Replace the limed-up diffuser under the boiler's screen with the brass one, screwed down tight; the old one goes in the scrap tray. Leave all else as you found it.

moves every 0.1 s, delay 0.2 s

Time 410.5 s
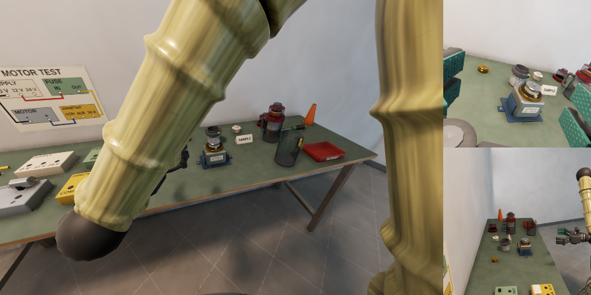C534 R461558336511507599599490490112e533464293

hold
R500499500
R500496500e500496500
R500491500e500491500
R500487500e499487500
R500484500e499484500
R500481500e500481500
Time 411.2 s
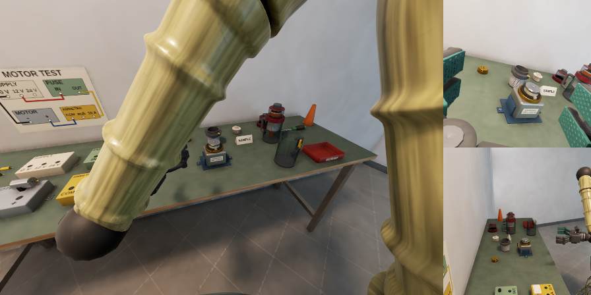C534 R461557336511507599599490490112e533463293

R500477500e502479499
R500474499e505478498
R500476499e503479499
R500480500e500480500
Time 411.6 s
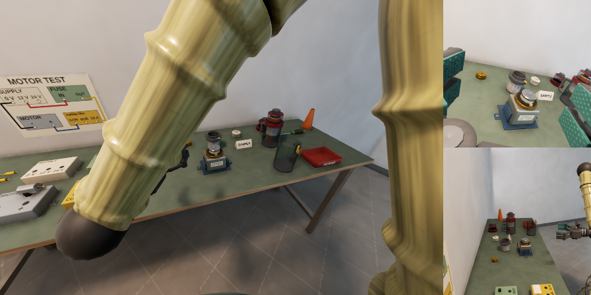C534 R461556336511507599599490490112e534462292

R499481500e498480501
R499479500e500479500
R500480500e500480500
R501481500e499481500
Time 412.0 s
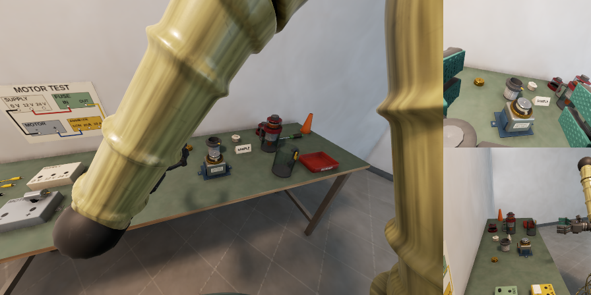C534 R461556336511507599599490490112e535462292

R500480500e500480500
R499480500e499480500
R500479500e500480500
R500480500e500480500
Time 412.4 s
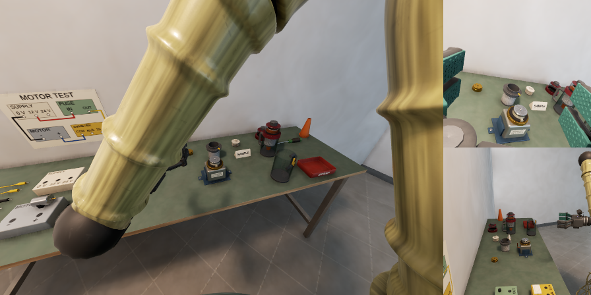C534 R461556336511507599599490490112e535462292

R500481500e499480500
R500480500e500480500
R500479500e500480500
R500481499e499480501
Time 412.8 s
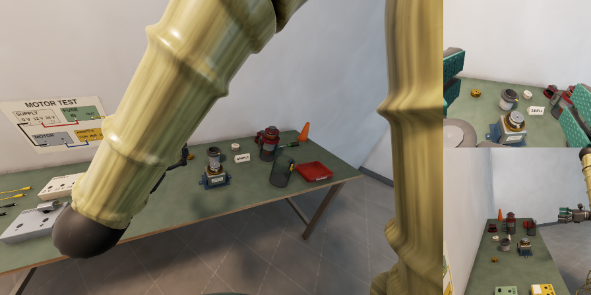C534 R461556336511507599599490490112e534463292

R500480499e499480500
R500479500e500479499
R500478500e501479500
R500479500e500480500
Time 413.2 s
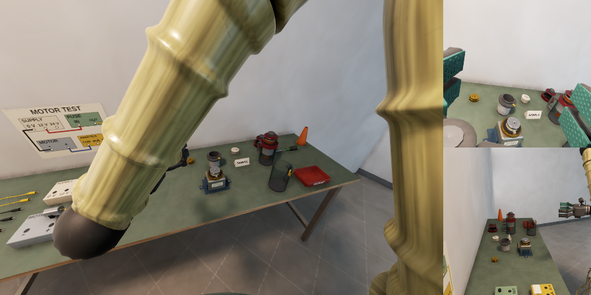C534 R461556336511507599599490490112e535462292

R500481500e498481501
R499481500e499480500
R499481500e499480500
R500479500e500480500
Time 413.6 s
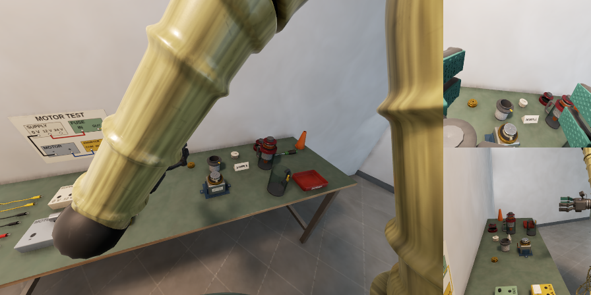C534 R461556336511507599599490490112e534462292

R501478500e501479500
R500479500e500479500
R500480500e499480500
R500482500e498480501
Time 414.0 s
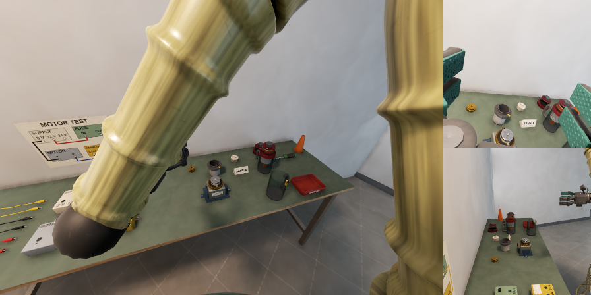C534 R461556336511507599599490490112e534462292

R500485500e495481502
R500489500e495486502
R499494500e498493501
hold
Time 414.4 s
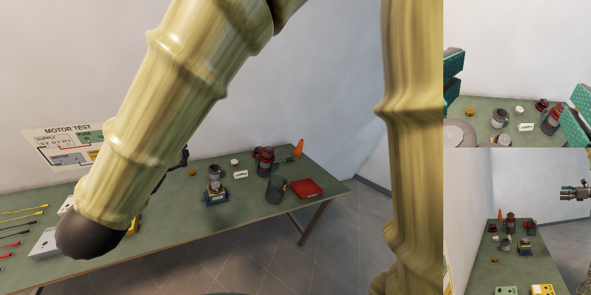C534 R461558336511507599599490490112e533463293

hold
R501498500
hold
hold
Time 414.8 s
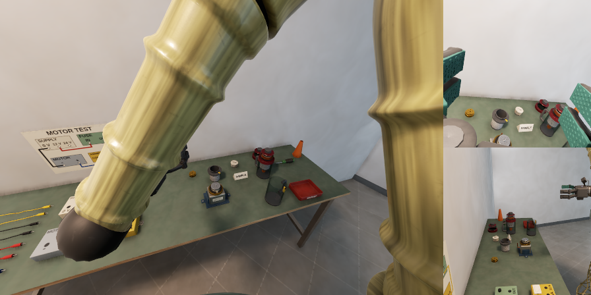C534 R461558336511507599599490490112e533464293

B502500500
B511500500
B526500500
B537500500
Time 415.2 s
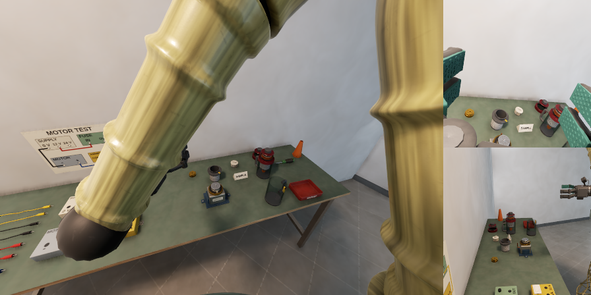C533 R461557336511506599599490490112e533464295

B539500500
B532500500
B517500500
R500497492
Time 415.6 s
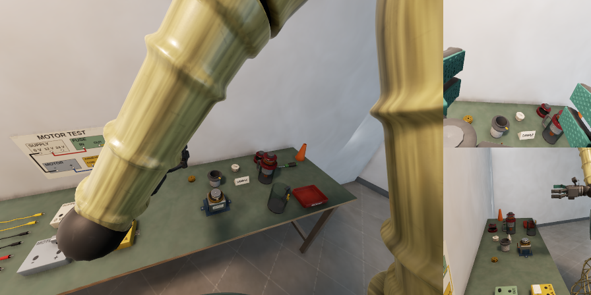C534 R461558336511507599599490490112e533463293

hold
hold
hold
hold
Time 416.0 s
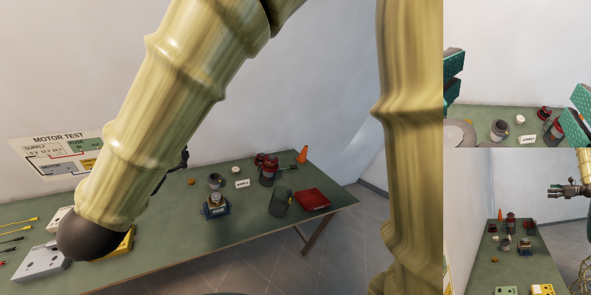C533 R461557336511506599599490490112e533464294

hold
hold
hold
hold
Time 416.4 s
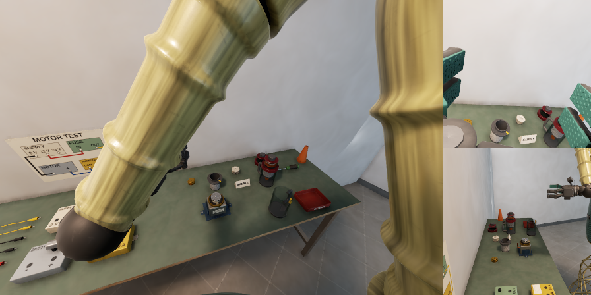C533 R461558336511506599599490490112e533464293

R506508522496495500500
R513515541492490501497
R522519549490488501500
R527519546490488501500
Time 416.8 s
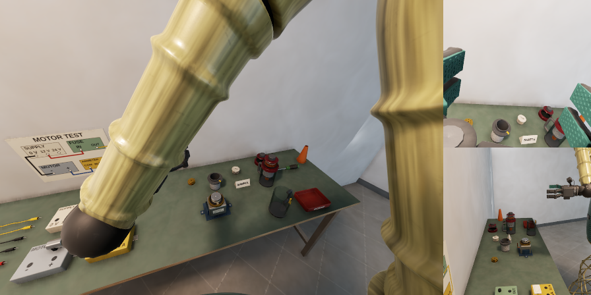C533 R463560343506510599599490495112e543466300

R531518538490488500500
R535517532490488499497e581518515
R541517531490488499500e585521507
R544517531490488499500e587525501
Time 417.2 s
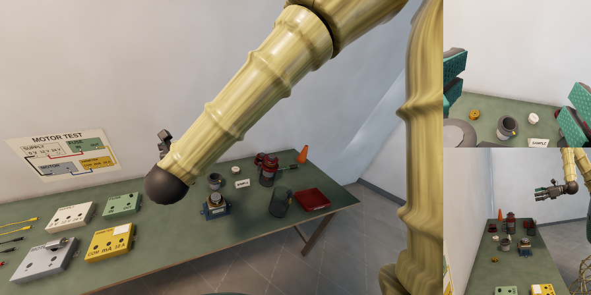C534 R475568361489525596599491514107e574473310

R545517530490488499500e585528495
R543517528490488498497
R542517528491488497500
R543517529491488497500
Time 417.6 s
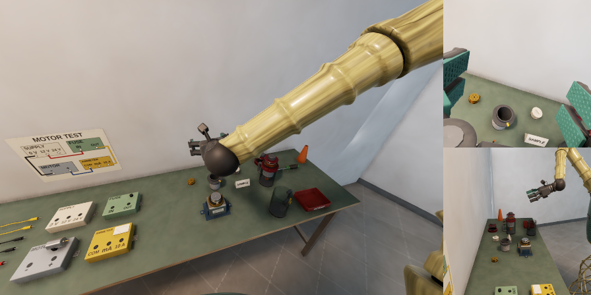C534 R493576374473539588594492532104e609485308

R543517529491488496500
R543516529491488496496e528503474
R541516528491488495500e509489475
R540516528491489494500e488476479
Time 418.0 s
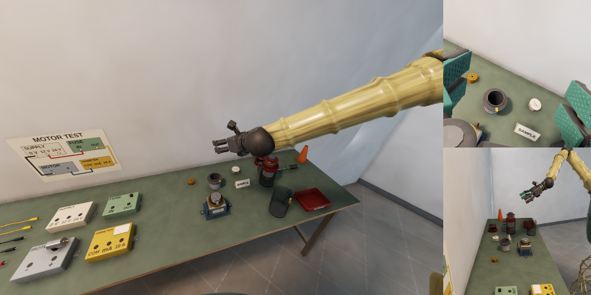C534 R512584387460552575586493550101e630493299

R541517528491489494500e465463485
R542516529492489494497
R542515529493489494500e437463505
R541516528493488493500e439476516
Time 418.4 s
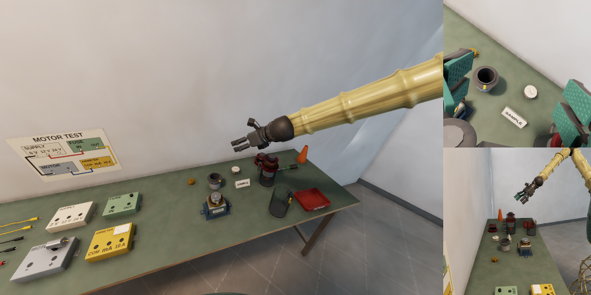C534 R531591400452565560575494566097e619480293

R542517528492488492500e449489524
R543518528492489492497e460501529
R543518529494489492500
R542518529495488492500
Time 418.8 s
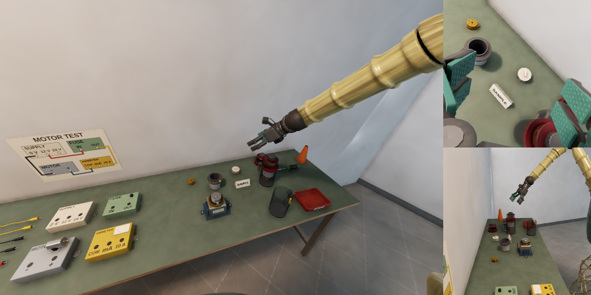C534 R551598413450575543561496579094e598475303

R542518528495488491500
R542518528495489491497
R542518529495489491500
R543517529496488491500
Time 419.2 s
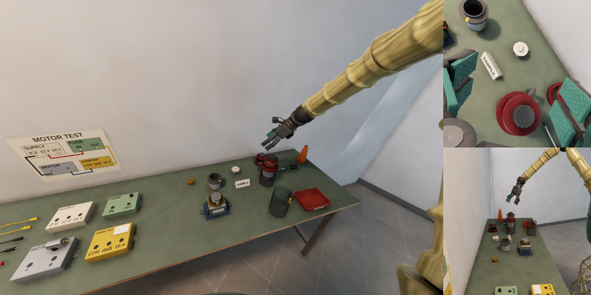C534 R570606425453584527545496589091e591484318

R544517529497488491500
R543517529497489490497
R543518529497489490500
R542517529498488490500
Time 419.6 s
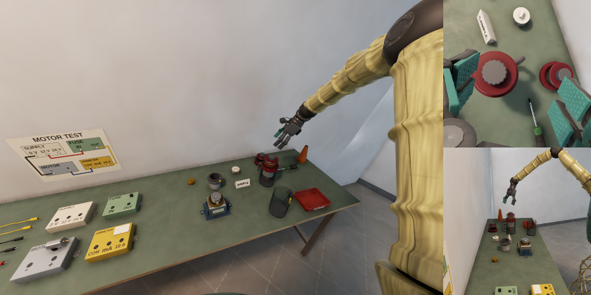C534 R589613438461591513527498596088e590499333

R543517529499488490500
R543518529500488490497
R542521526500488490500
R539524523500488490500
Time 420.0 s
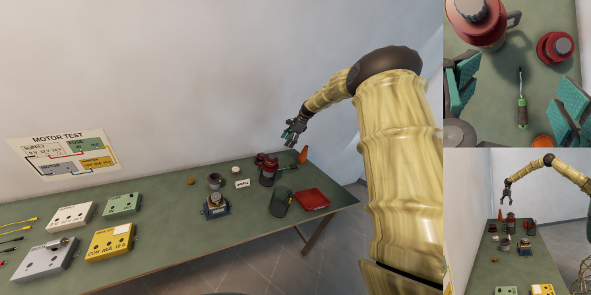C534 R608621451474596503509499600085e591519346

R535530516501489490500
R531538509501489490496
R527544502502488490500
R522548498502488491500
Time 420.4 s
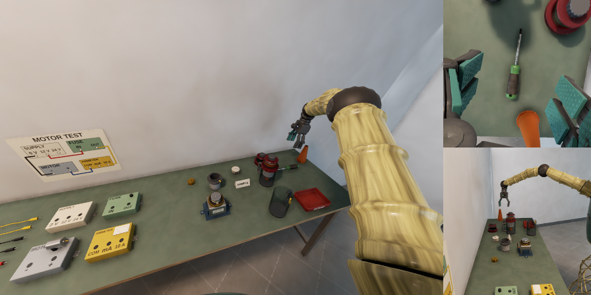C534 R625633460488599499490500600081e593539354

R513547497502492494500
R506541498502496496500
R502524499
hold
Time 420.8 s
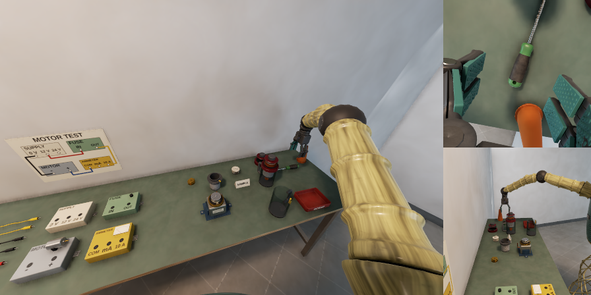C534 R634653459499600499476501597080e594550356

hold
hold
R499500500
hold
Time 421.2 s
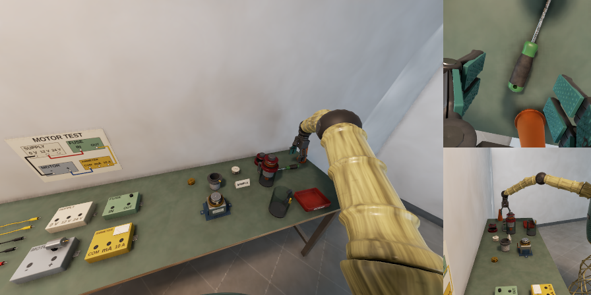C534 R634657459500600500475500597080e594550357

R499500500
hold
hold
R503517508500502500485
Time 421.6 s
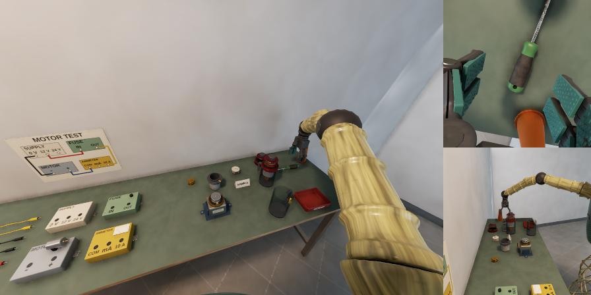C534 R634657459500600500475500597080e593551357

R507534515500504500475
R506544512499503500500
R503541506500502500484
R500534500
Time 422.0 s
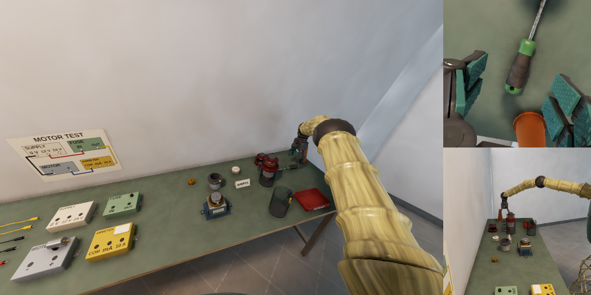C534 R636666463500600500479500598057e595568359

R499526498
R499521499
R500519500
R500511500
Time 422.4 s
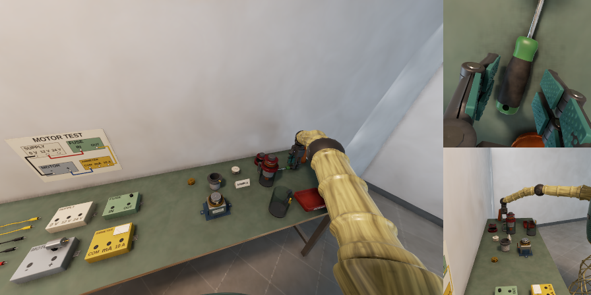C534 R636680464500600500480500598051e596581359

hold
hold
hold
R500500500500500500460
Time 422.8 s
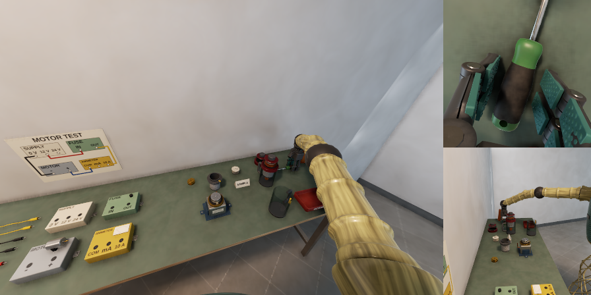C534 R636685464500600500480500598051e595584359

R501500500500500500460
R500499499500500500460
R499498500500500500461
hold
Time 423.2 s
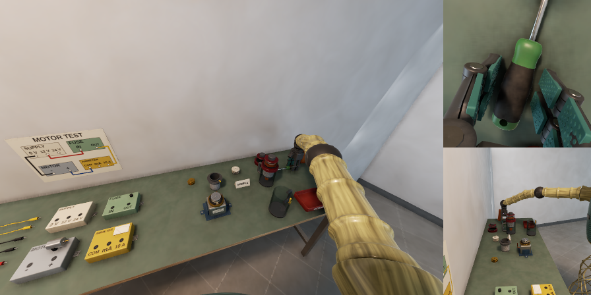C534 R636685464500600500480500598032e596584359

hold
hold
hold
hold
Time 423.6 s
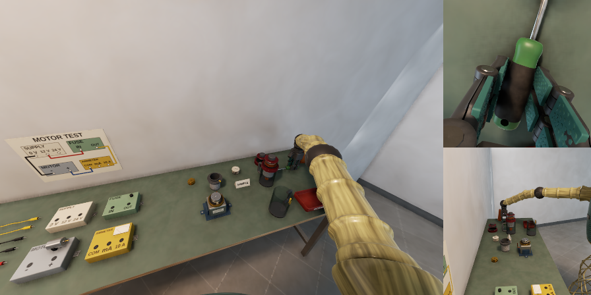C534 R636685464500600500480500598032e596584359

hold
hold
R499497499
hold
hold
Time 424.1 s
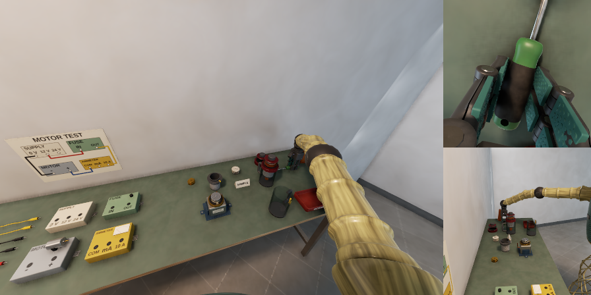C534 R636684464500600500480500598032e596584359

hold
hold
R500484499
R499468499
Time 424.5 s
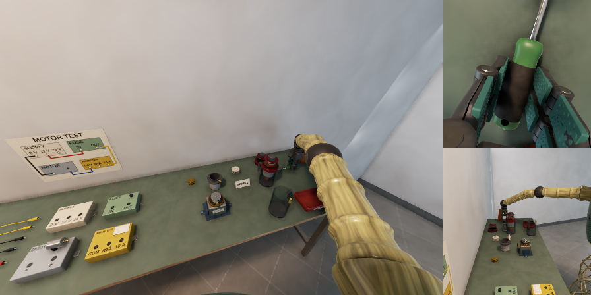C534 R636684464500600500480500598032e596583359

R497455498500502500500
R494451495500504500500
R493448495500506500500
R493447494499508500500
